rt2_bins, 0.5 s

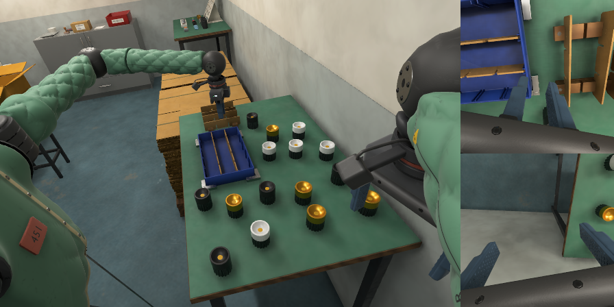R 654 -378 319, 0 0 -100, 0 100 0, 110. L 735 420 110, 0 0 -100, 57 82 0, 26. Base. Camera 396 -490 638, 29 74 -61, 89 -44 -12

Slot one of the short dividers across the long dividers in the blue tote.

0 128 128 128 128 128 128 0 138 165 123 127 129 188 195 128 128 128
